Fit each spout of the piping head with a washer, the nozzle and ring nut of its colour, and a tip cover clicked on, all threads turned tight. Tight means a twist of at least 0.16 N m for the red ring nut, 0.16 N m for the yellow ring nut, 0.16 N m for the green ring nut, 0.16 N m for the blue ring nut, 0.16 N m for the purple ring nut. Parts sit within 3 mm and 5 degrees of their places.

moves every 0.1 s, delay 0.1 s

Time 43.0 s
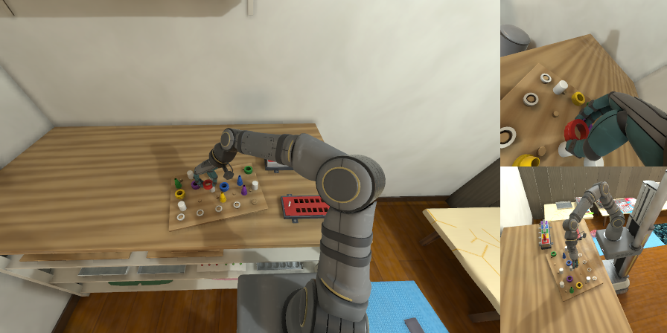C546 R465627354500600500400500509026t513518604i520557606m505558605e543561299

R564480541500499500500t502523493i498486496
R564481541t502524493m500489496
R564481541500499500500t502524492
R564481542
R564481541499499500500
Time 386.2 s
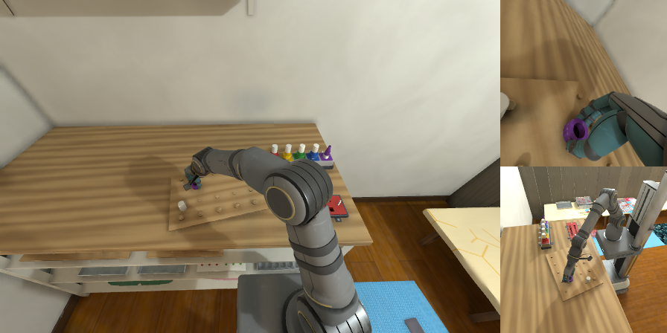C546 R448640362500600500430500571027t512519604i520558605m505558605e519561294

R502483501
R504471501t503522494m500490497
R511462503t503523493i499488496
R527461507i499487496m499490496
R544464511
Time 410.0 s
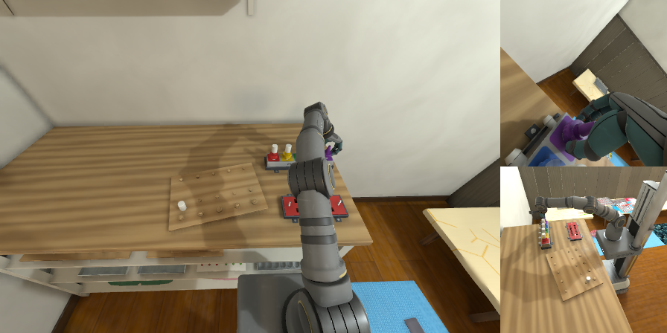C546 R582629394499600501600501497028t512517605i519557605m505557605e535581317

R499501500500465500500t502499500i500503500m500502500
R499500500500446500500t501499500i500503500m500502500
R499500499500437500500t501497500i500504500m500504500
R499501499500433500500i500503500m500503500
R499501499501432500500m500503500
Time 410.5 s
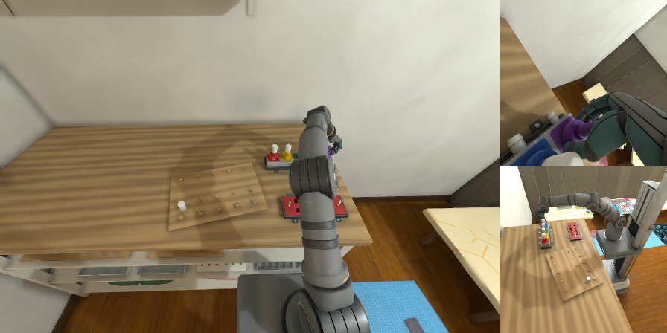C546 R582629394499600499594501533034t513515605i520562605m505561605e533572310

R499500499501431500500t499500500i500501500m500502500
R500499500501431500500
R500497500502431500500
R501496501502431500500t500501500i500501500
R501495501502431501500
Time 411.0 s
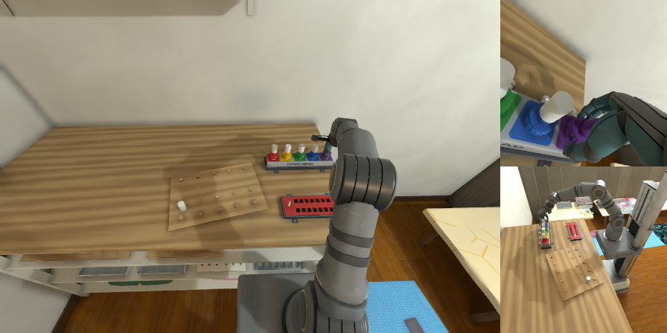C546 R581630394500600498533502594038t513513605i520564605m505564605e549562299

R502496502502431501500t500503500i500498500m501498500
R502497502502431502500t500506500i500496500m501495500
R502497501502434503500
R503499499501449502500t500501500i500496500m500495500
R503500499501468502500i500496500m500495500
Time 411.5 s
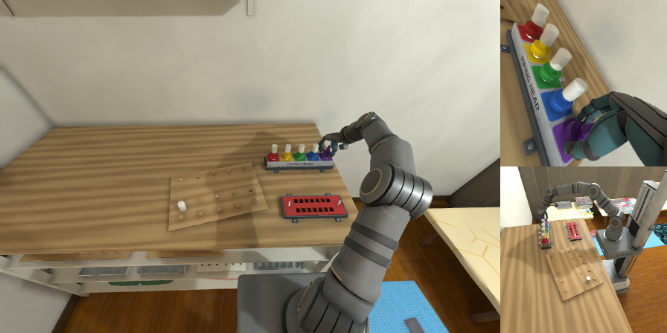C546 R580629395501600499446501584032t514516605i520561605m506560605e569574302

R502501498i500496500m500497500
Ri500496500m500500499
Rt500507499i500499500m500497499
Rt500514497i500496499m499493498
R501500499499502500500t501520495i499492498m499489497
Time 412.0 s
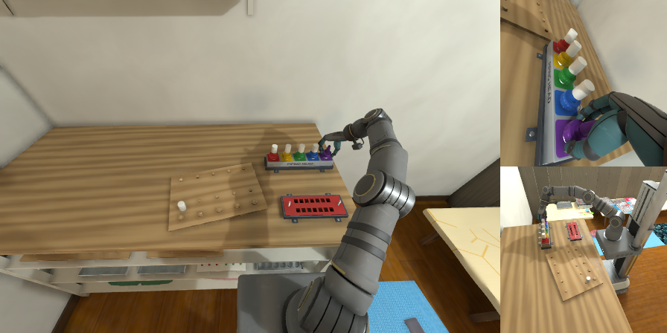C546 R581629394500600500425500566029t513517605i520559606m506560605e572583307

R501500500499516500500t501516496m499490497
R500500500500535500500m500489496
R500500500500552500500
R500501499500563499500t500513497i499493498m500491497
R501501499500567500500t500514497
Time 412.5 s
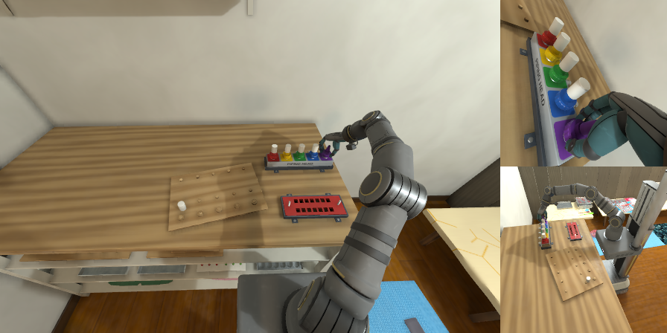C546 R581629395500600500452500588027t513518604i520558605m505558605e567570300

R501501498500569500500t501516496i499493498m500490497
R502501498500569500500t502518495i499492498
R501501498500569500500t502519495i499491498m499488496
R501501499501569499500
R501500499501569498500
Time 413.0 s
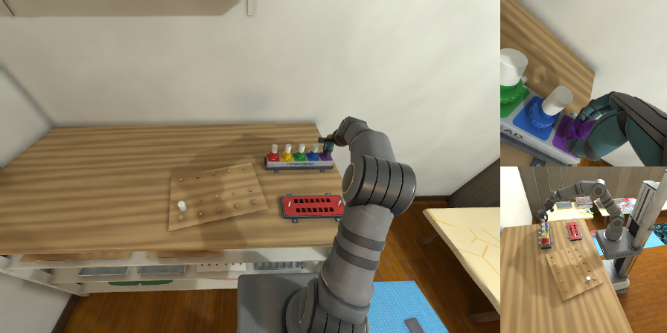C546 R581630394499600499538502592027t513520604i520558605m505559605e546562299

R501500499500570498500
R501500500500570498500
R500500500499569498500
R500499500499567498500
R499500500499555498500t500510498i499495499m500495498
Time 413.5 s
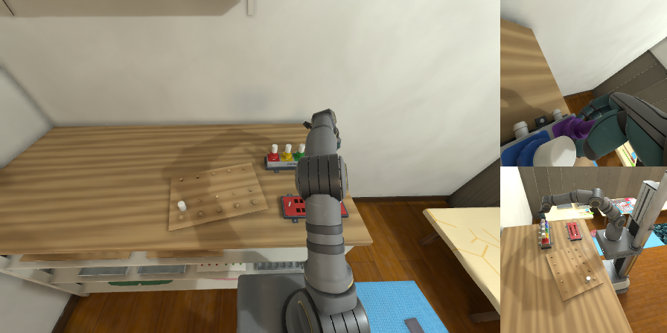C546 R582629394498600500594502535026t514519604i521557605m504558605e534571309

Rt500501500i500501500m500501500
R499500499499507499500t501500500i500502500m500502500
R499500499499477500500t502500500i500503500m500502500
R499500499499455500500t501499500i500503500m500502500
R499501499500441500500t501498500i500504500m500503500
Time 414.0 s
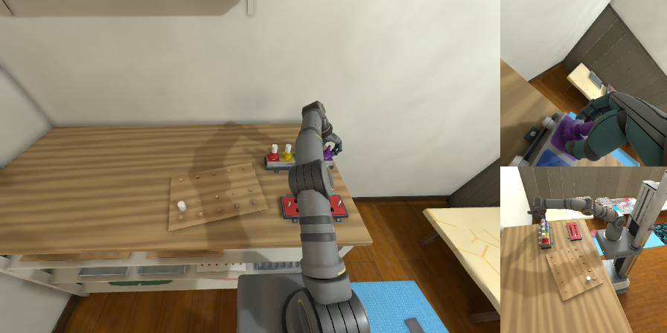C546 R582629394500600500600500496030t513516605i521559605m504560605e535582317

R499501498500434500500t500497499i500504500m500504500
R499501499500431500500t500497499
R498501499501431500500t499499500i500502500
R499499500501431500500
R500498500502431500500m501501500
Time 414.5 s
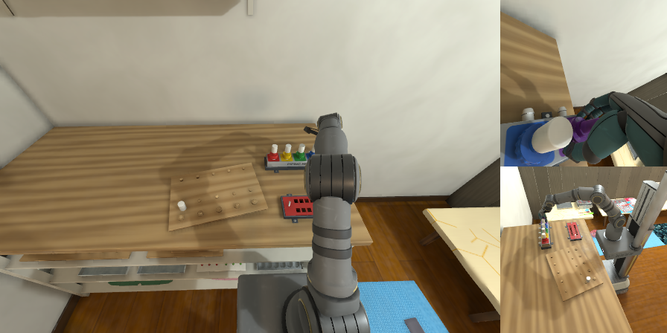C546 R581630394499600498570502571038t514513604i521564605m504564605e539564303

R501496501502431500500
R501496501502431500500i499501500
R501495502502431501500
R501496502502431502500t499505500i499495500m500495500
R502497501502432503500i500495500
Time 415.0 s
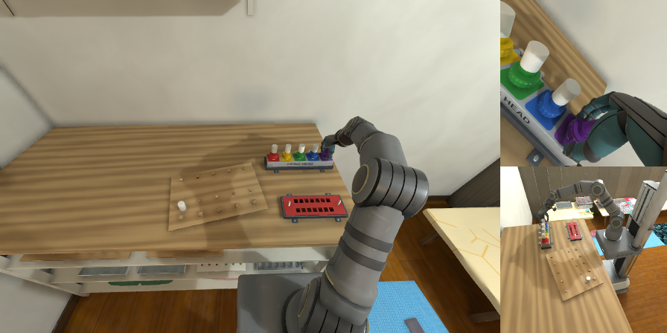C546 R581630394502600498488502599039t513513605i520565605m505565605e560565298

R503498500502440503500t500505500m500495500
R503499499501459502500t500500499i500495500m500495500
Rt499500500m500495500
Ri500498500m500495500
Rt500503500m500499500
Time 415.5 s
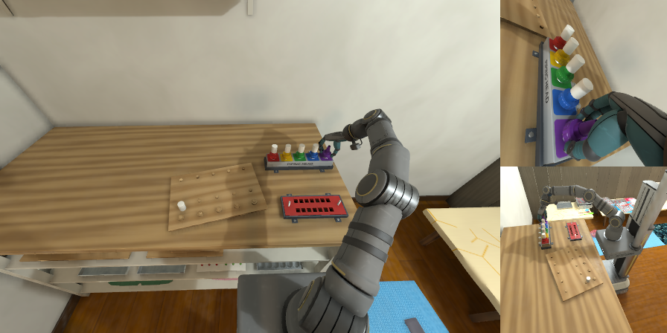C546 R581629395500600500427500568030t513515604i520559605m505558606e571582307

R501501498t500511498i500495499m500496498
Rt501518496i499492498m500492497
Rt501519495i499490497m500490496
Rt501519495i498489497m500489496
R500500500500507500500
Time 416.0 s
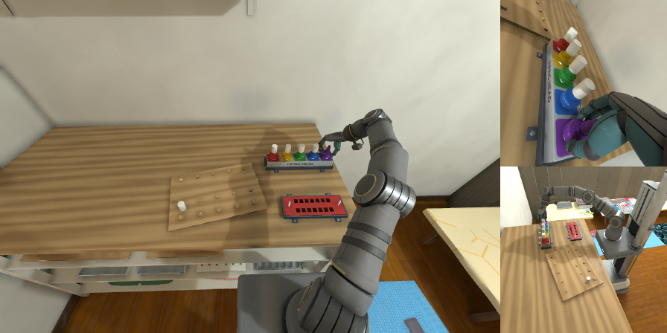C546 R581630394500600500426500567027t513518604i520558605m505558605e572583307

R500500500500524500500
R500500499499543500500
R500500499499558500500
R501501499500565500500
R501501498500568500500
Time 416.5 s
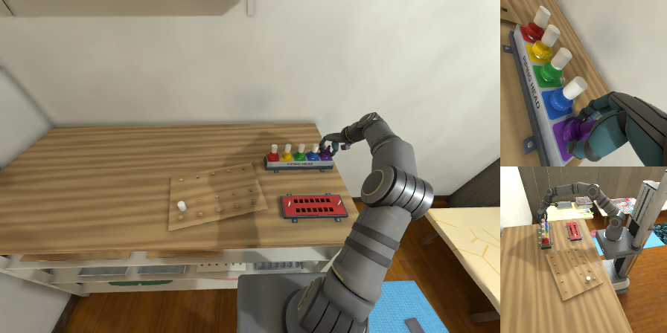C546 R581630395500600499459501591027t511518604i520557605m506557605e568573301

R501501498500569500500
R501501498500570500500
R500501499501570500500t505519495
R500501499501570499500
R500500499501570498500e442521528
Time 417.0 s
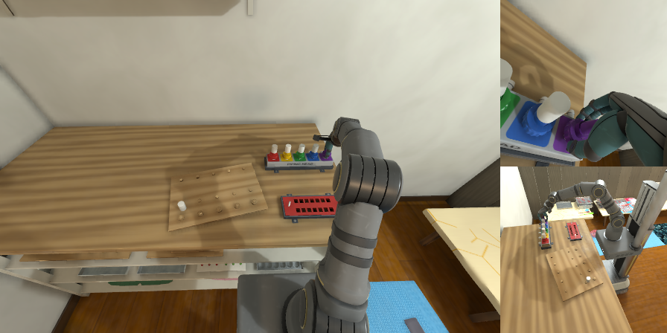C546 R581630394498600499546502589027t512519604i520558605m506558605e549562299

R500500500500570498500
R499500500500570498500
R499499501500568498500
R499500501500563498500t501514497i499492498m499492498
R498500501499545498500t500505499i500498499m500498499
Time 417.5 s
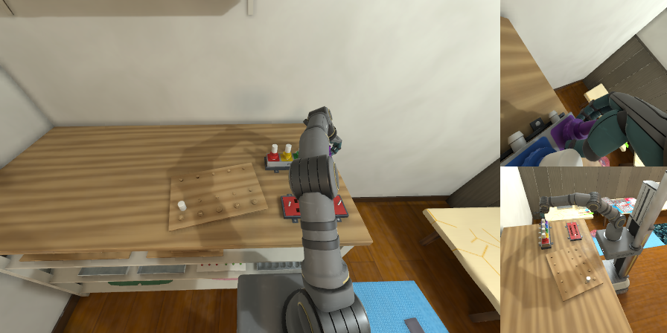C546 R582630394498600500598501518027t513517604i520557605m506557605e533573311

R498501500499523499500t501501500i500501500m500501500
R498500500499492499500t502500500i500503500m501502500
R499500500500466500500t502499500i500503500m500502500
R499500500500446500500t502498500i500503500m500502500
R499501499500437500500t501496499i500504500m500504499
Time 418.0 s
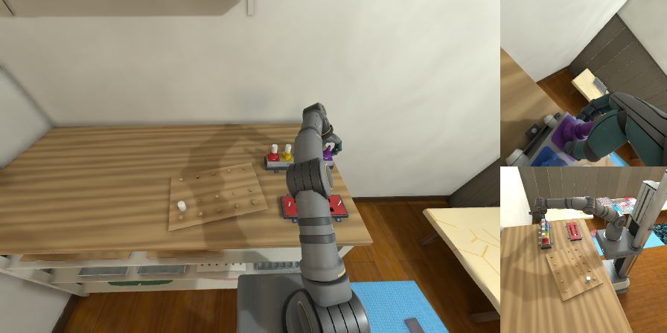C546 R582630394500600500600500509032t513515604i520560605m506560605e533580316

R498501499500433500500
R499501499500432500500t500499500m500504500
R499500500501431500500t499501500i500501500
R500499500501431500500
R500497500502431500500i500501500
